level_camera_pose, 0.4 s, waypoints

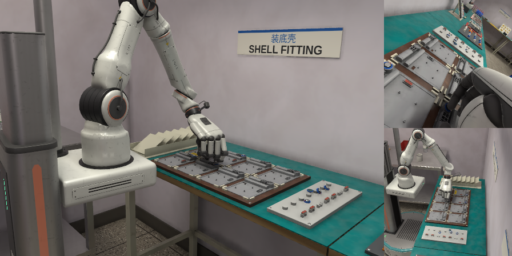R 83 438 1286, 2 100 0, 67 -1 -74, 15, tips 24 40 155, 25 92 157, 9 62 105, -14 57 94, -30 56 84. Base. Camera 456, 0 23 97, 100 -2 0
R521610571502600500567499426015t500500500i500500500m500500500r500500500l500500500 B500500500

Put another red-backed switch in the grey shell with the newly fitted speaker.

R519606570500600500567500426017i500502501
